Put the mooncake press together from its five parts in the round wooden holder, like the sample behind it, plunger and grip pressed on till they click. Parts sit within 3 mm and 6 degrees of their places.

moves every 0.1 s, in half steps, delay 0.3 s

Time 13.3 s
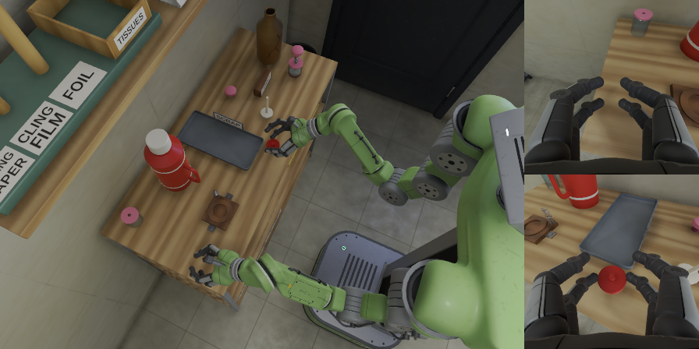C565 R505765397418557498497500600060t518462647i518538647m482530648r482471648e611770363 L454763299424562519525500597022t518519646i518481647m482481647r482519647e566765271

R454494404500488500500e473500495
R450494407498490502500e469496493
R449496413498490502500e465494491
R452498422500490500500e461492492
R455500434500492500500e463492490
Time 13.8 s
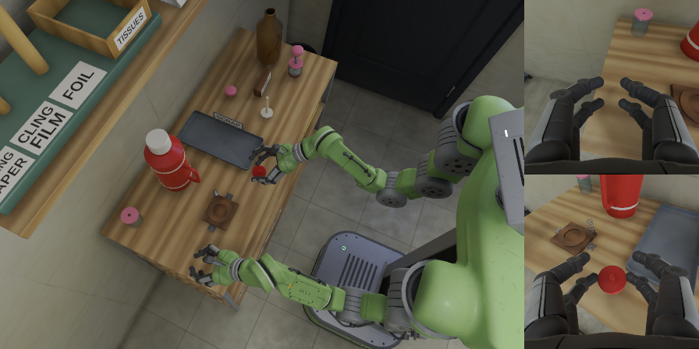C565 R494763373419557490488500599060t518462647i518538647m482530648r482471648e606770361 L454763299424562519525500597022t518519646i518481647m482481647r482519647e565765271

R459502448e467492491
R466502459500496500500e471492493
R475502470e477494494
R482500480e483496496
R491500491e492498499
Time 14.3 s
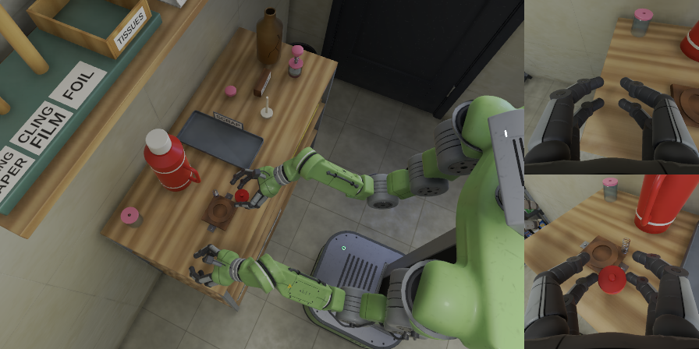C565 R480763353419557484481500598060t518462647i518538647m482530648r482471648e596768358 L454763299424562519525500597022t518519646i518481647m482481647r482519647e565765271

Re498500500
hold
hold
R502498500
hold
hold
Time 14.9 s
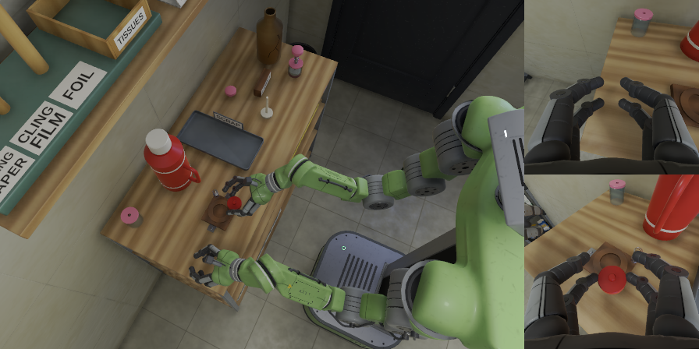C565 R476764348420557483480500598060t518462647i518538647m482530648r482471648e592767357 L454763299424562519525500597022t518519646i518481647m482481647r482519647e565765271

hold
hold
hold
R502498504
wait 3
R492502497
R481506494
R471508491
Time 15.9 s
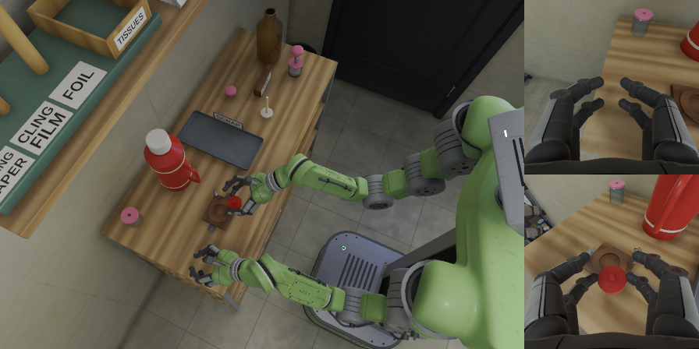C565 R476764348420557483480500598060t518462647i518538647m482530648r482471648e592767357 L454763299424562519525500597022t518519646i518481647m482481647r482519647e565765271

R465510490
R465512490
R471510491
R479508492
R487508495
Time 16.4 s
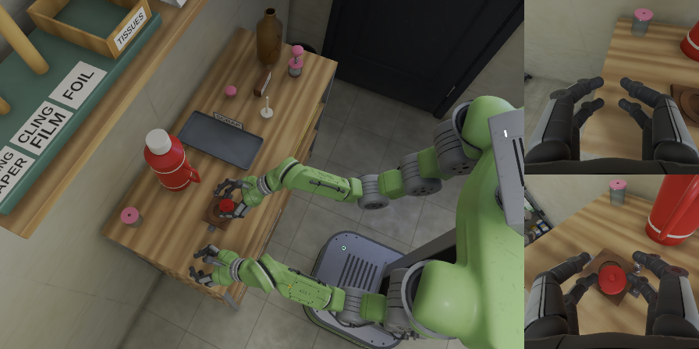C565 R468766346420558483480500598060t518462647i518538647m482530648r482471648e588765357 L454763299424562519525500597022t518519646i518481647m482481647r482519647e565765271

R494504499
hold
hold
hold
hold
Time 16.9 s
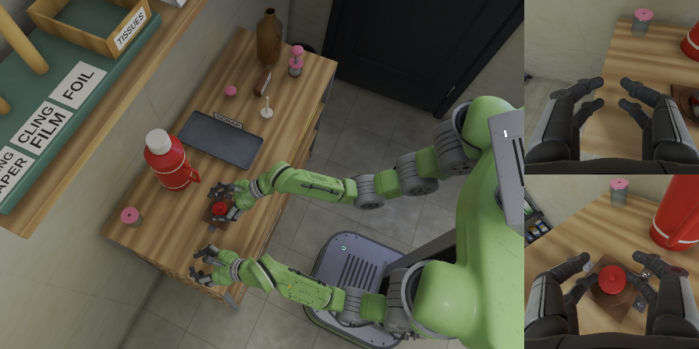C565 R463768345420557483480500598060t518462647i518538647m482530648r482471648e584764356 L454763299424562519525500597022t518519646i518481647m482481647r482519647e565765271

R504502500
R504506498
R502506498
R502506500
R502504502
R502504502
hold
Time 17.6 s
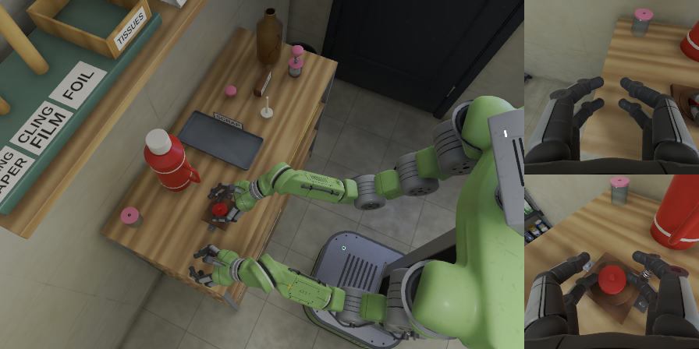C565 R463770344420557483480500598060t518462647i518538647m482530648r482471648e585764356 L454763299424562519525500597022t518519646i518481647m482481647r482519647e565765271

hold
hold
Rm500506500r500494500
hold
Rm500506500r500494500
Rm500504500r500496500
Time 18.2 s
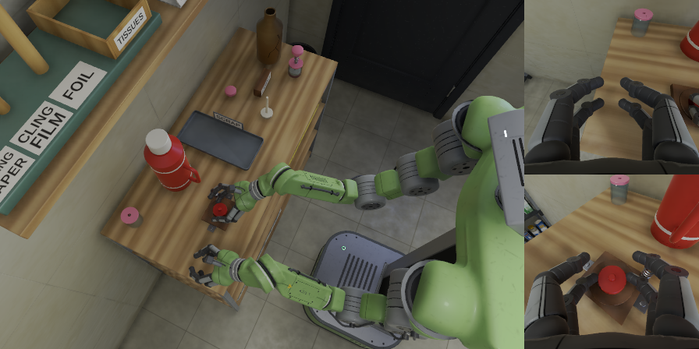C565 R463771345420557483480500598060t518462647i518538647m482530648r482471648e585764356 L454763299424562519525500597022t518519646i518481647m482481647r482519647e565765271

Rm500502499r500498499
hold
Rm500500499r500500499
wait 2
R510488501t500499500i500501500m500503500r500497500
R521478504
R529468505
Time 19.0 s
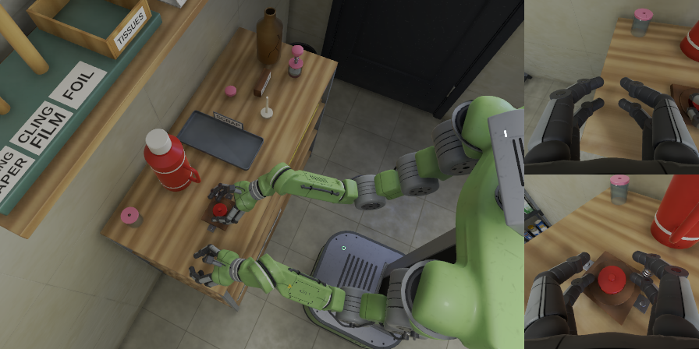C565 R463771345420557483480500598060t518462647i518538647m482536647r482464647e585764356 L454763299424562519525500597022t518519646i518481647m482481647r482519647e565765271

R535462507
R533462509498508500500
R529468507500518500500
R519478504500524500500
R510488503500530500500
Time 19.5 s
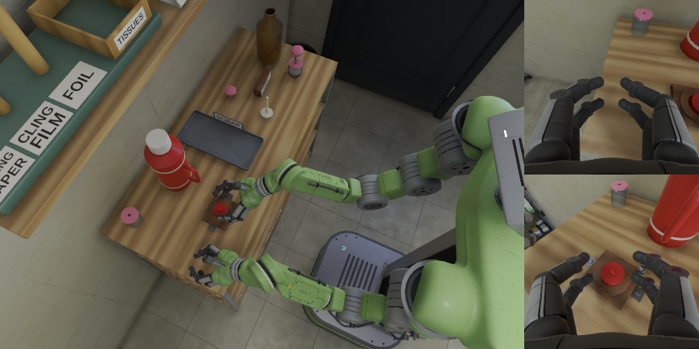C565 R469764345420557483480500598061t518461647i518538647m482539647r482462647e587765357 L454763299424562519525500597022t518519646i518481647m482481647r482519647e565765271

R504492504500532500500
R504492504500532500500
R507494505500534500500
R507494505500534500500
R506492503500532500500
